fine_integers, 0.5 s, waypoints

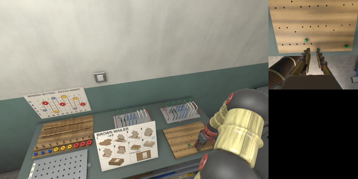R 343 -405 950, 0 0 -100, 0 -100 0, 23. Base. Camera 57 166 1898, 72 -19 -67, -25 -97 0
34303,-40489,95037,-31408,73,16,2302,0,0,0

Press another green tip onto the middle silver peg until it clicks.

34293,-43097,93735,-31387,69,45,2302,2,-4,1
